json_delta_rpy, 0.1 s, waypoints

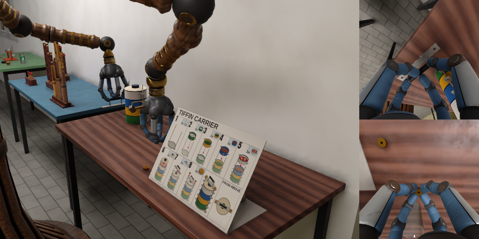R 473 -333 66, 0 1 -100, 87 49 0, 14, tips 0 -18 177, 17 0 178, 0 16 178, -17 -1 177. L 713 170 94, -8 -24 -97, 95 -32 0, 62, tips 0 39 179, 12 -1 166, -1 -43 179, -12 0 166. Base. Camera -442 -1136 581, 75 57 -34, 60 -80 0

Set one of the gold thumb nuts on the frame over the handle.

{"right": {"position": {"x": -0.3, "y": 0.1, "z": 0.1}, "rotation": {"roll": -0.2, "pitch": -0.8, "yaw": -0.1}, "grip": 0.00, "thumb": {"thumb_x": 0.0, "thumb_y": 19.3, "thumb_z": -12.5}, "index": {"index_x": -28.0, "index_y": -3.0, "index_z": -19.0}, "middle": {"middle_x": 3.0, "middle_y": -28.0, "middle_z": -20.0}, "ring": {"ring_x": 28.0, "ring_y": 3.0, "ring_z": -19.0}}, "left": {"position": {"x": 0.0, "y": -0.5, "z": 1.2}, "rotation": {"roll": -0.1, "pitch": 0.0, "yaw": 0.2}, "grip": 0.25, "thumb": {"thumb_x": 0.0, "thumb_y": -23.1, "thumb_z": -10.1}, "index": {"index_x": -1.8, "index_y": -0.6, "index_z": -1.0}, "middle": {"middle_x": 0.5, "middle_y": 34.2, "middle_z": -15.3}, "ring": {"ring_x": -0.1, "ring_y": 0.0, "ring_z": 0.1}}, "base": {"forward": -0.1, "left": -0.1, "turn_left": 0.0}}
